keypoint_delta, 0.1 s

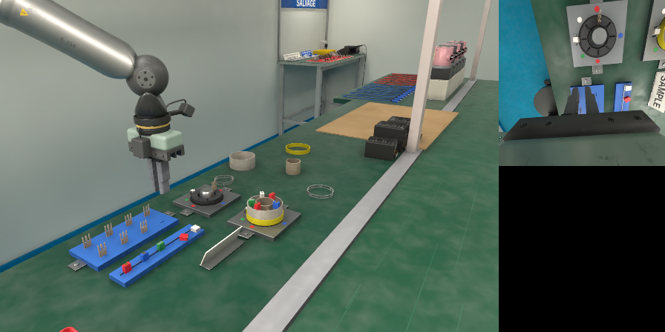R -188 320 688, 0 100 0, 82 0 -57, 12. Base. Camera 386, -1 37 93, 100 1 0

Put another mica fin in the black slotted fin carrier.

R479505484499499498499499498 B500500500
